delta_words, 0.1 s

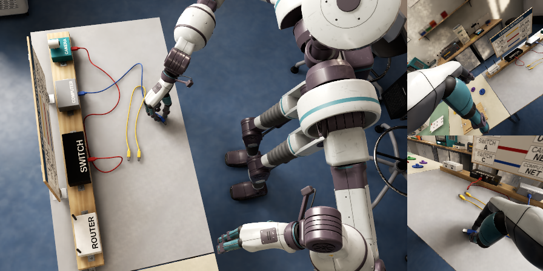R 36 1691 744, 19 93 -32, -88 2 -47, 0, tips 23 43 153, 24 71 154, 8 54 92. L 269 1184 176, 0 100 0, 99 0 13, 119, tips 21 14 152, 30 -130 154, 6 -130 154. Base. Camera 1711, 12 92 36, 99 -12 0

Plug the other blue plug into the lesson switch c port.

R up 1 tipaway 0t500516495i502487496m500500496 L right 0
